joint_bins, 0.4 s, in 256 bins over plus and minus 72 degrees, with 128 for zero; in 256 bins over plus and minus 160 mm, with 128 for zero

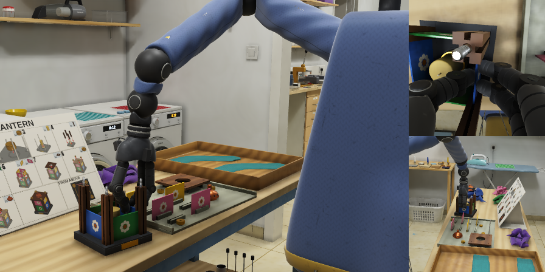R joints 116 15 -120 116 -51 10 -72, 642 84 84, 3 15 -99, -14 -98 -15, 0, tips 0 -13 176, 15 10 178, -15 10 178. Torso joints 627. Camera -242 975 506, 58 -79 -19, -80 -59 2

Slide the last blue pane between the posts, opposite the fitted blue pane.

128 128 128 128 128 128 128 8 128 127 128 128 130 128 128 130 128 128
